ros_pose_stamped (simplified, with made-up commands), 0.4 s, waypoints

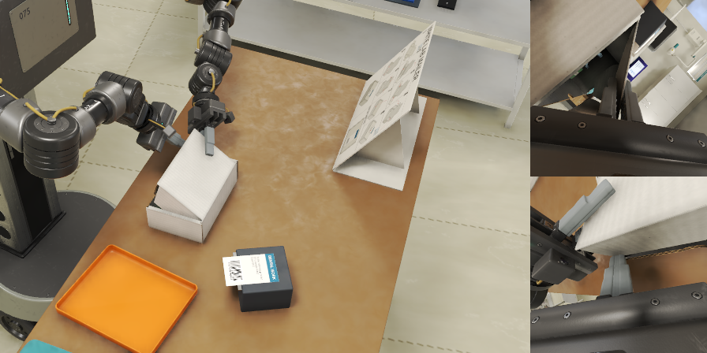R 487 12 928, 37 50 -78, 9 -86 -50, 0. L 566 10 935, 49 -81 -32, 57 2 82, 8. Base. Camera 1129 -1028 2067, -25 65 -71, 90 43 7
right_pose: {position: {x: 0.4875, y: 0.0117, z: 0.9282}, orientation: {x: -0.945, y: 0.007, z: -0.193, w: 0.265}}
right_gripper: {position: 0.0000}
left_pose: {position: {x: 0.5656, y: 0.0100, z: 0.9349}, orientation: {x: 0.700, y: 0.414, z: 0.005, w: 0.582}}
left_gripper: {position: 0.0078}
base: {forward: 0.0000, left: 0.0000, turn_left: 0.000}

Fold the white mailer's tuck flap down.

right_pose: {position: {x: 0.4937, y: 0.0080, z: 0.9262}, orientation: {x: -0.945, y: 0.008, z: -0.194, w: 0.264}}
left_pose: {position: {x: 0.5629, y: 0.0110, z: 0.9329}, orientation: {x: 0.704, y: 0.407, z: 0.009, w: 0.583}}
left_gripper: {position: 0.0003}
